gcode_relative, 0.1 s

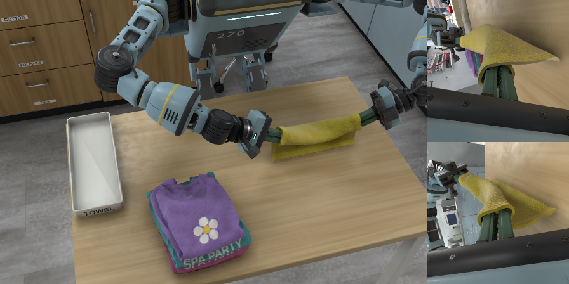R 539 -15 880, -1 91 -42, 30 -40 -86, 4. L 537 198 880, 0 -91 -43, 30 41 -86, 5. Base. Camera 1327 -414 1828, -64 16 -75, 24 97 1

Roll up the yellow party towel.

T1 G91 G1 X-5.7 Y-0.4 Z-6.5 A-0.9 B0.1 C-0.1 S0.0
T2 G91 G1 X-5.8 Y-0.1 Z-6.6 A0.7 B-0.4 C0.0 S0.0
